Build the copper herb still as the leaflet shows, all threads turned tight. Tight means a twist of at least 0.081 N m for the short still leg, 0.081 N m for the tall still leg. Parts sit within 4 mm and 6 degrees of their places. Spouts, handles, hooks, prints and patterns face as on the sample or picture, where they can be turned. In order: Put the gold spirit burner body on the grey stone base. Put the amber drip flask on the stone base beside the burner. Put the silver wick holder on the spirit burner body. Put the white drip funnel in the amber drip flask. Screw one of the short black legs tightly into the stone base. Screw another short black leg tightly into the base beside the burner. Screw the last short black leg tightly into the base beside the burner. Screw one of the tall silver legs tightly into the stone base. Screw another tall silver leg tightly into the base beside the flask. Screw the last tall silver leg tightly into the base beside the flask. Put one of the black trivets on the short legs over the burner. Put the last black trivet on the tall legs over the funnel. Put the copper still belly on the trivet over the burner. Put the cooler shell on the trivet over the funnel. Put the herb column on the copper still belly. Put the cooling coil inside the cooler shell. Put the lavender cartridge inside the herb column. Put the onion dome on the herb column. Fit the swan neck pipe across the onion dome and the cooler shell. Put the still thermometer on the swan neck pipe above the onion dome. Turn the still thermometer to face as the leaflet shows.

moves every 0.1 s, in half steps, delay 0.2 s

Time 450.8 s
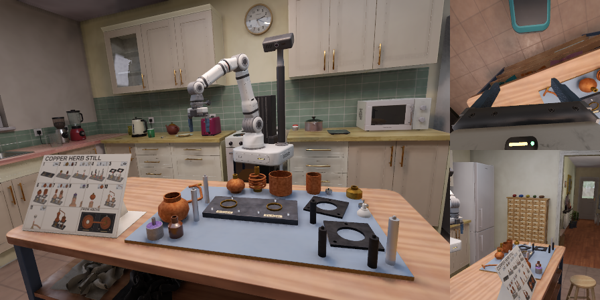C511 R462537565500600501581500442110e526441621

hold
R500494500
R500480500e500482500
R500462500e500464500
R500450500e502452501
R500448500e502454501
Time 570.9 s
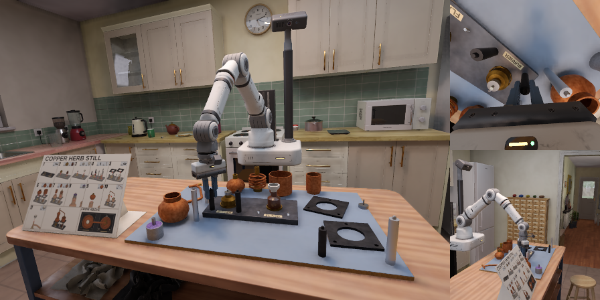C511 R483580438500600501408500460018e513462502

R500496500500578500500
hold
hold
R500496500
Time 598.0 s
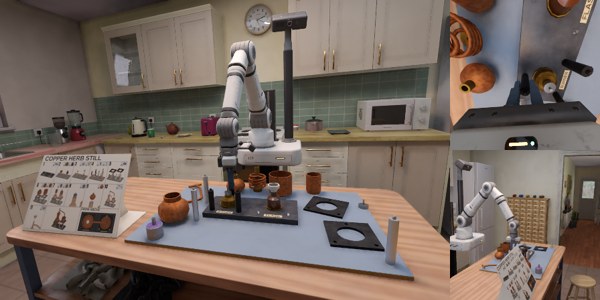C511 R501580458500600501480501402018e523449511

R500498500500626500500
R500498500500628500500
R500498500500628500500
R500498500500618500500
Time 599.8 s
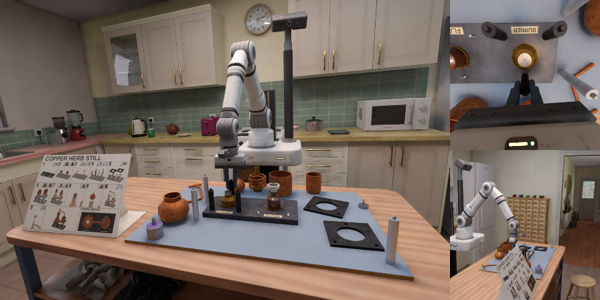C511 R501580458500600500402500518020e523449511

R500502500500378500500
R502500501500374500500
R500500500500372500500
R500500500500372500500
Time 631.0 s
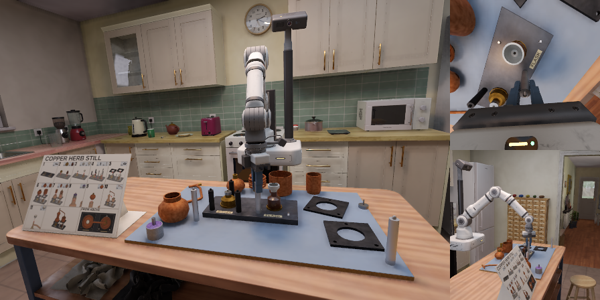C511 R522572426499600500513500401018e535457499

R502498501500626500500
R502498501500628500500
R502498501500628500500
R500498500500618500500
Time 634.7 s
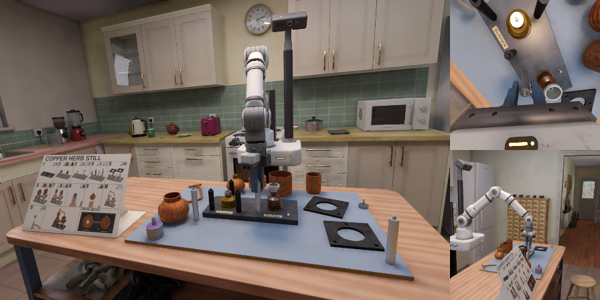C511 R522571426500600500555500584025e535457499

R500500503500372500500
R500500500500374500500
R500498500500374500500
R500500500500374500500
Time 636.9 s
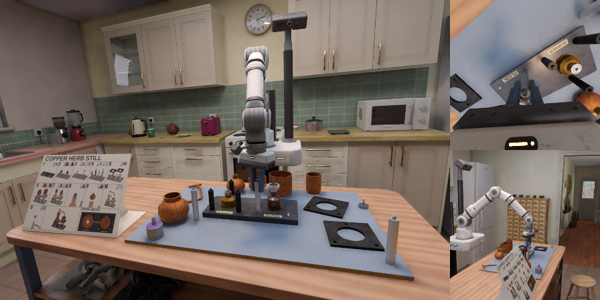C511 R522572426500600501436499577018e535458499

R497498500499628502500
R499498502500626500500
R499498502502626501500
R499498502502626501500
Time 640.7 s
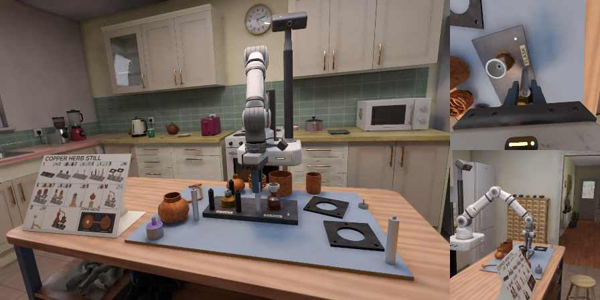C511 R522572426500600501466500406025e535457499

R500498500500384500500
R500498500500384500500
R500500500500384500500
R500500500500382500500
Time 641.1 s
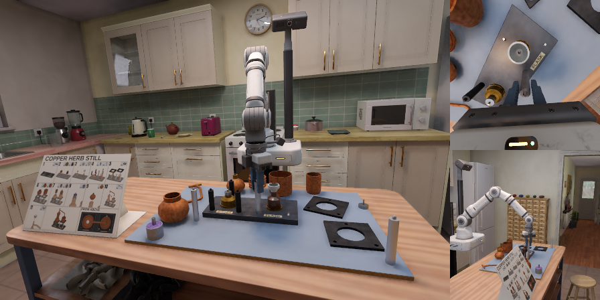C511 R522572426500600501547501411025e535457499

R500500500500382500500
R500498500500384500500
R500498503500392500500
R500500500500430500500
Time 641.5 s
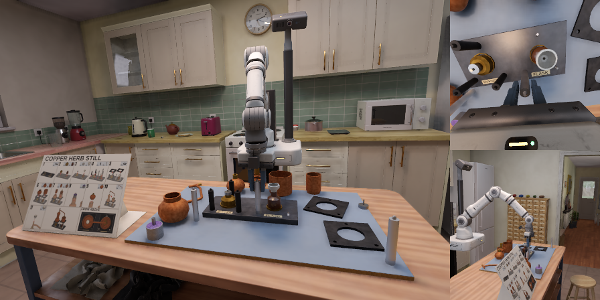C511 R522572426500600500597501475025e535457499

R500500500500472500500
hold
R500498500500500500500
R499500502500502500485
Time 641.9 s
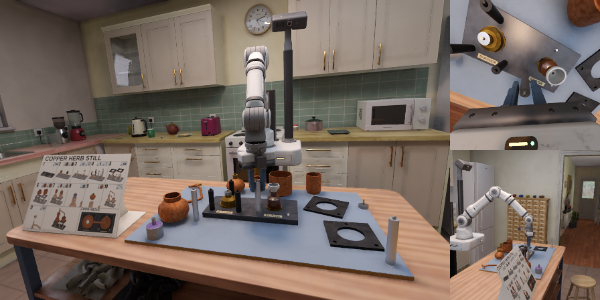C511 R522572426500600500597500526025e535457499

R500500500500510500500
R500500500500524500500
R500500500500560500500
R500500500500594500500
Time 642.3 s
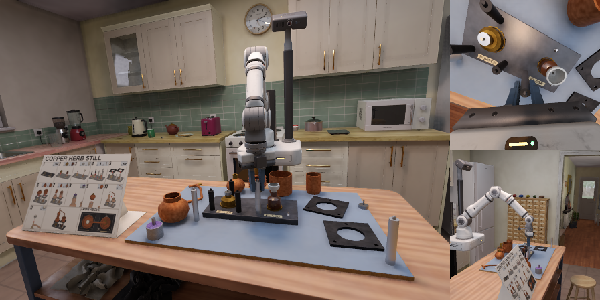C511 R522572426500600501597500525020e535457499

R500500500500612500500
R500498500500616500500
R500498500500618500500
R500498500500618500500
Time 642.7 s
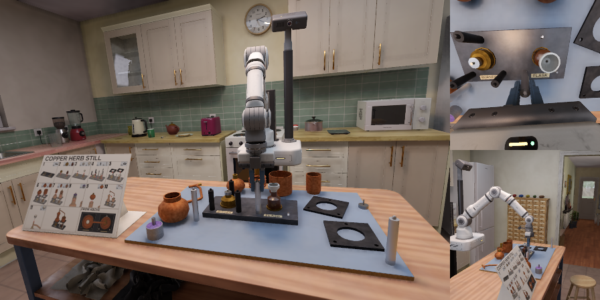C511 R522572426500600501595501467018e535457499

R500498500500618500500
R499498502500618500500
R500500503500618500500
R502500501500618500500
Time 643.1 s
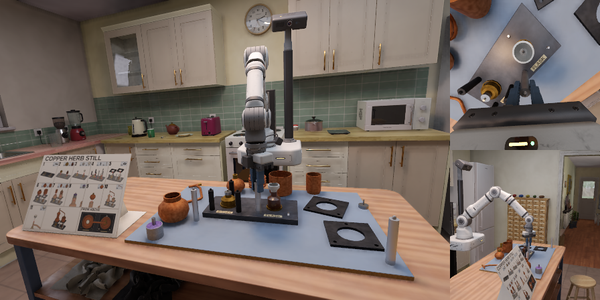C511 R522572426500600500540501408019e535457499

R499500502500618500500
R499500502500620500500
R500500503502620501500
R502500501502618501500
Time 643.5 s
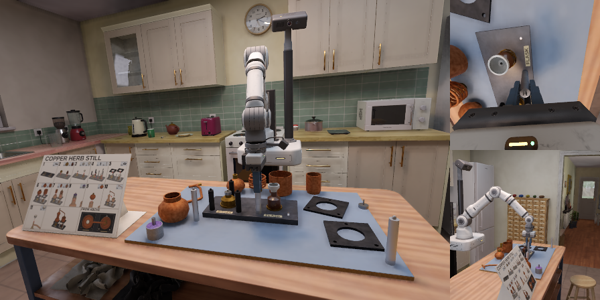C511 R522572426500600500460500408019e535457499

R499500502500618500500
R499498502500612500500
R500498500500574500500
hold
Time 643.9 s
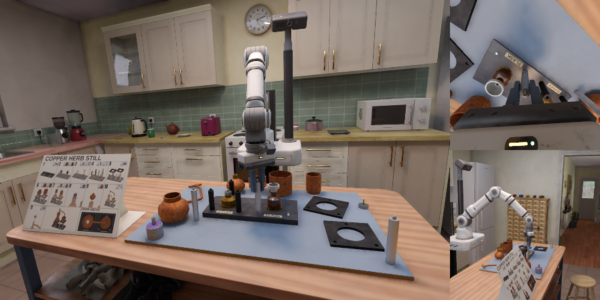C511 R522572426500600501406500467019e535457499

hold
hold
R500500500500502500518
hold
hold
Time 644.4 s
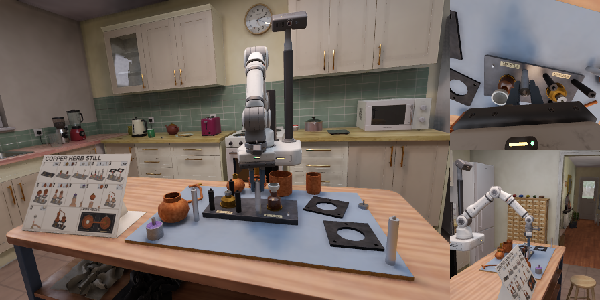C511 R522572426500600501400500499018e535458499

hold
hold
R500498500
hold
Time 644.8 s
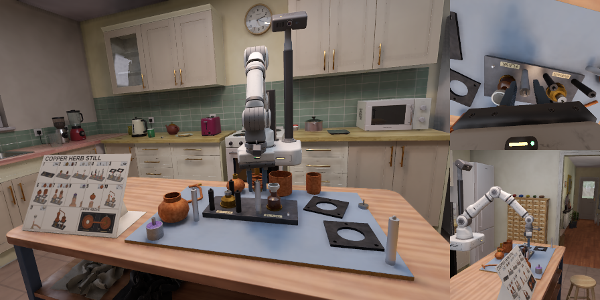C511 R522572426500600501400500499034e535458499

hold
R500488500
R500468500
R500442500500498500500
R499422502
R492422501500482500500
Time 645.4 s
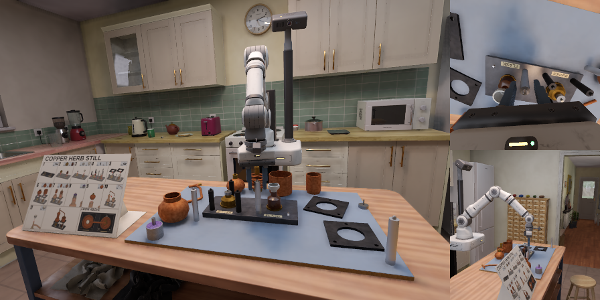C511 R522569426500600501400500500036e535456500

R479436502500456500500
R464460502500428500500
R453484504500406500500
R446500504500392500500
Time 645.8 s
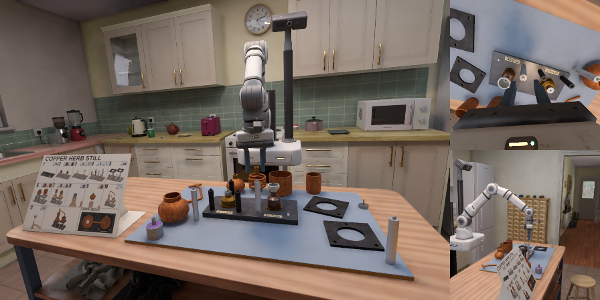C511 R520554426499600501401500485036e535451506

R443504504500388500500
R443504504500386500500
R445504505500386500500
R446506504500386500500
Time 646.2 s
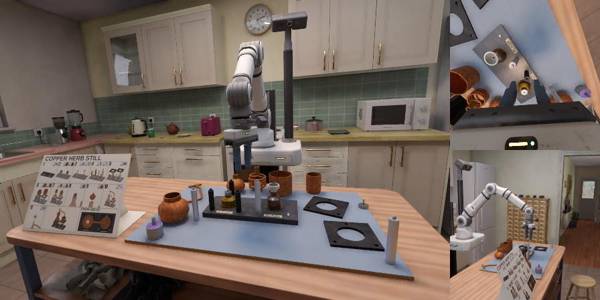C511 R510553427499600501435500424036e530451506

R444504502500388500500
R444504502500388500500
R443504504500386500500
R443504504500386500500
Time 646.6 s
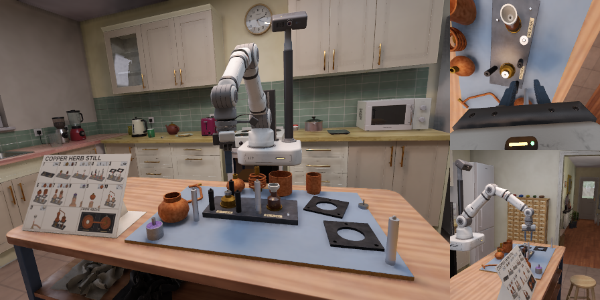C511 R499554427500600500510500401036e525453506

R446504504500386500500
R446502504499386502500
R446504504499386502500
R443504504500388500500
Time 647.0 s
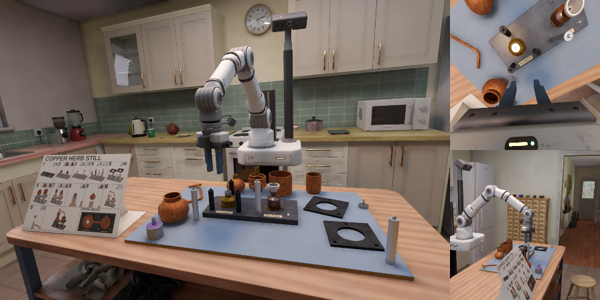C511 R487554428500600500579500438036e519456505

R443504504500388500500
R449512503500396500500
R459524503499414502500
R473534503499442502500
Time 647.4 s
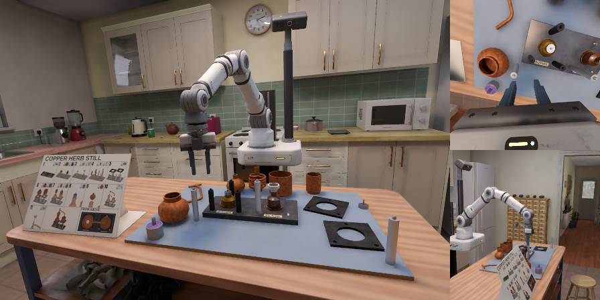C511 R476555429500600500599500513036e513459505

R487536501499470502500
R496528499502488501500
hold
R500504500500500500500
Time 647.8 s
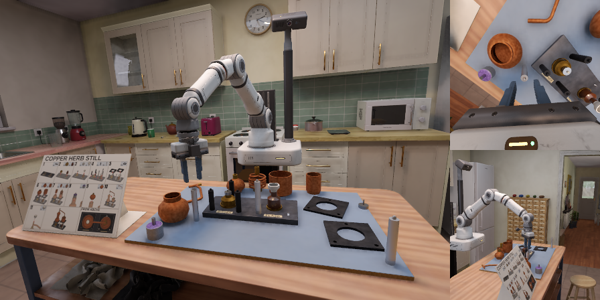C511 R469561429500600500584500555036e509463503

hold
hold
hold
hold
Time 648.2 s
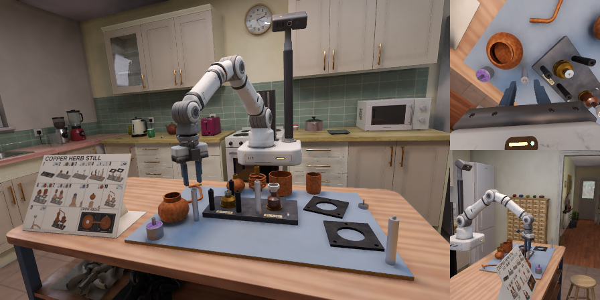C511 R469563429500600501583500556036e509464502

R500514500
R500530500
R500544500
R500548500
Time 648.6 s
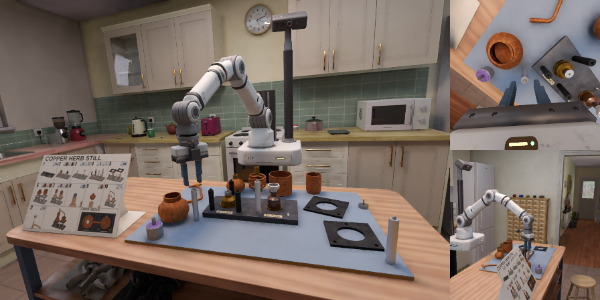C511 R469564429500600500583500556036e509465502

R500544500
R500534500
R500524500
R502514501
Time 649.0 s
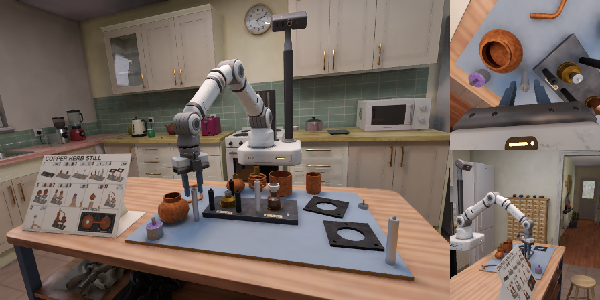C511 R469573429500600501583500556036e507469500

R502506501
hold
hold
R499500502500500500476
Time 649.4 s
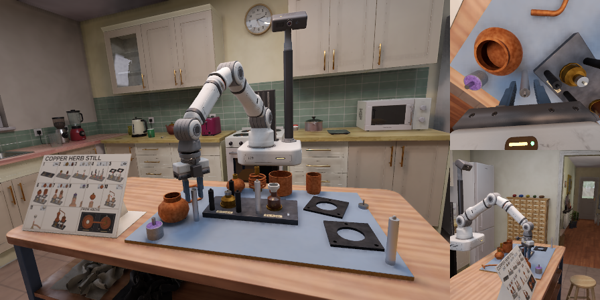C511 R469577429500600501583500556036e507470499

hold
hold
hold
hold
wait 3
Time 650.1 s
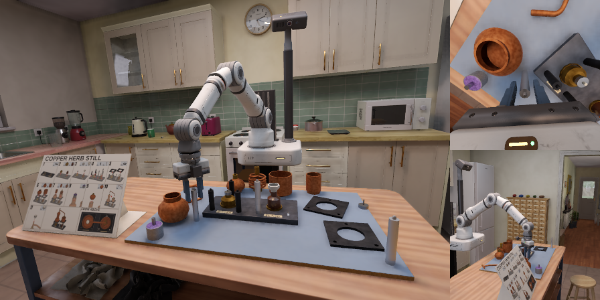C511 R469577429500600501583500556030e507471499

hold
hold
hold
R500498500500500500490
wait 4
R500476500
R503452500500498500500
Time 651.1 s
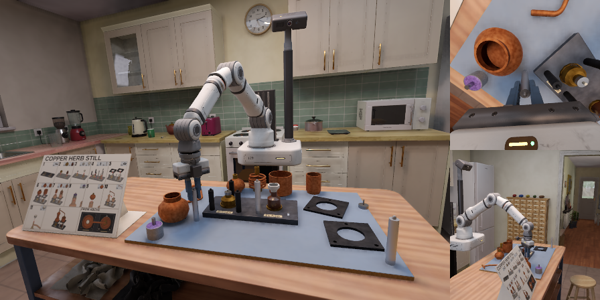C511 R469577429500600501583500556018e507471499

R509422501500492500500
R518408505500484500500
R530406509500472500500
R544416511500462500500
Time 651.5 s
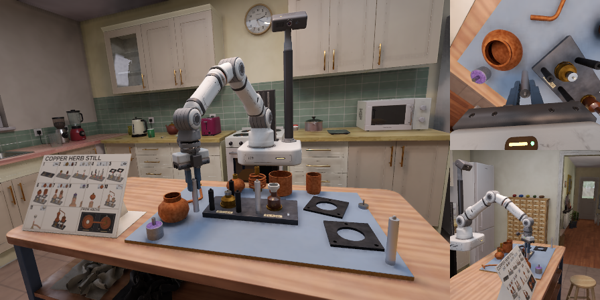C511 R470566429500600501581500559018e508466501

R557434513500448500500
R569452517500436500500
R585472521500422500500
R599486523500410500500
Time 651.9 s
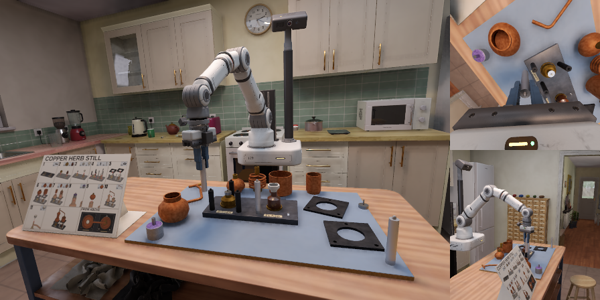C511 R480551432499600500559500581018e515455507

R611504527500398500500
R620518528501390498500
R625524532501384498500
R627526531500382500500
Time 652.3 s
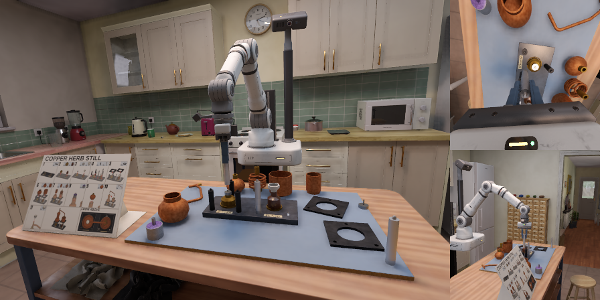C511 R501549437499600500496500600018e526447513

R627526531500382500500
R623528530500386500500
R603540524501404498500
R578550518501426498500
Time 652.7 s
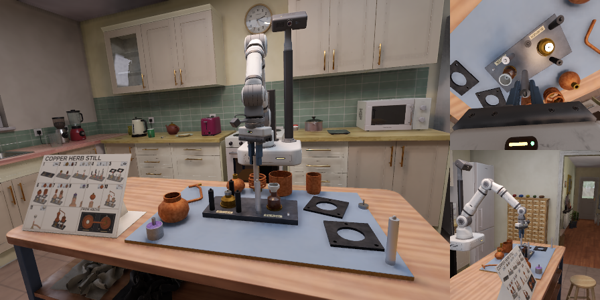C511 R527555443499600500423499564018e537442517

R544552511501456498500
R518544505500482500500
R503528502498496499500
R500514500
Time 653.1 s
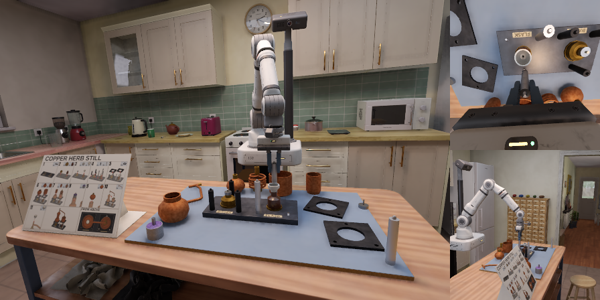C511 R541565447499600501403499524018e544442515

R500506500
hold
hold
hold
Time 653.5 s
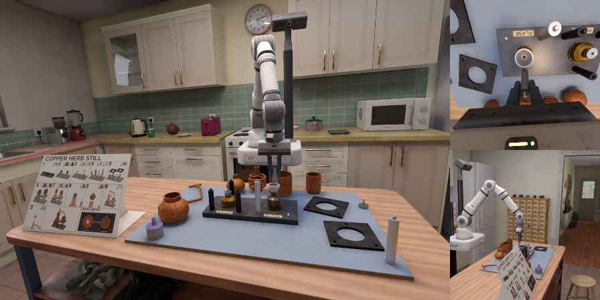C511 R541568446500600500403500523018e544444512

hold
R498502499
R498506499
R498508499
R500508500
R500508500
R499508502
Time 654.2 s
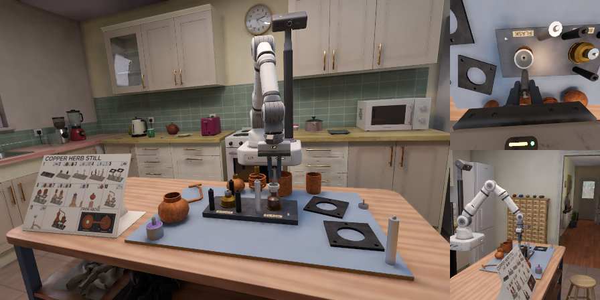C511 R541569446500600500403500523018e544445512

R499508502
R500508500
hold
R499502502500500500500
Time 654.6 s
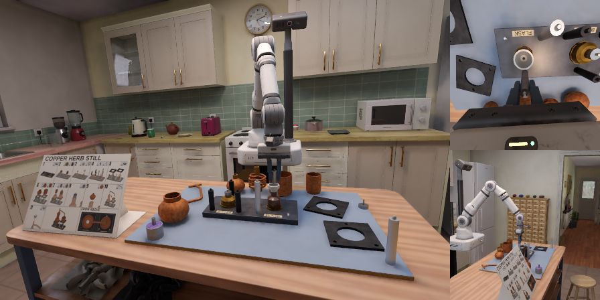C511 R541571446500600500403500523018e544445511

hold
hold
R500502500500548500500
R500502500500594500500
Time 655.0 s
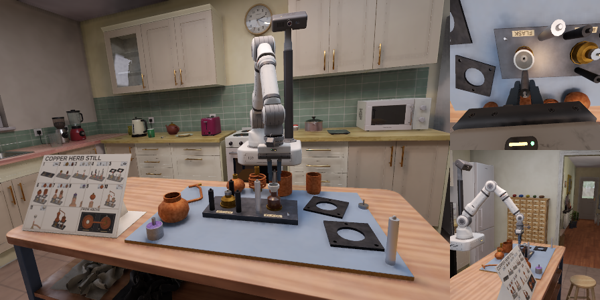C511 R541571446500600500403500523018e544445510

R500502500500618500500
R500502500500620500500
R500502500500620500500
R500502500500620500500
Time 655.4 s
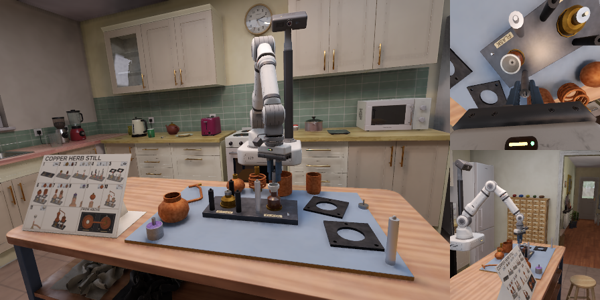C511 R541571446499600500435500576018e544446510

R500502500500620500500
R500502500500622500500
R500502500500622500500
R500502500500620500500
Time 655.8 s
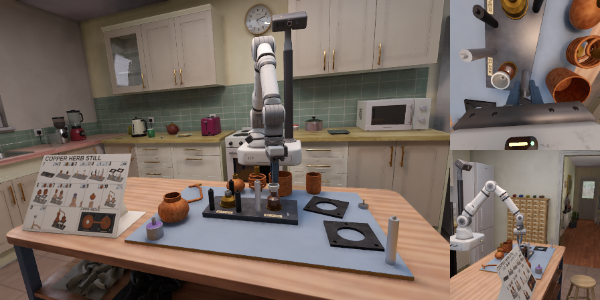C511 R541571446499600500513500599018e544446510

R500502500500620500500
R501502498500620500500
R500502497500622500500
R498500499500622500500
